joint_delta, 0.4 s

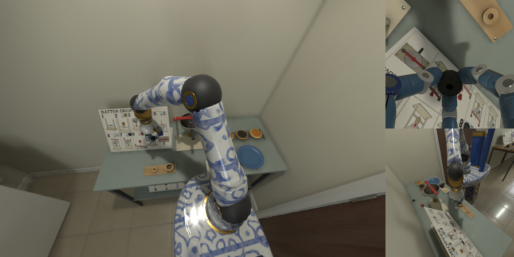R joints -12 33 29 97 -18 54 -53, 464 268 205, 0 1 -100, -18 98 1, 20, tips 0 -18 145, 16 9 145, -16 9 145. Torso joints 588. Base. Camera 14 136 806, 61 -13 -78, -21 -98 0

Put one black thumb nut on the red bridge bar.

R627447595440506632119503t500529480i464479470m537480470
